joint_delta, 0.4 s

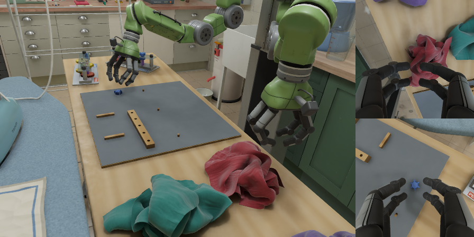R joints -9 -15 72 57 44 -108 104, 584 -72 64, 39 23 -89, 51 -86 0, 35, tips 18 -26 147, 18 26 147, -18 26 147, -18 -25 147. L joints 49 -4 88 33 112 157 -135, 378 535 125, 0 0 -100, 95 -32 0, 17, tips 18 16 131, 18 -16 131, -18 -16 130, -18 16 130. Torso joints 697. Base. Camera 787 893 454, -37 -79 -49, -91 40 4

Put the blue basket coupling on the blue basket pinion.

R463697500249541283633499t500500500i500500500m500500500r500500500 L501498501501501500500501t500500500i500500500m500500500r500500500
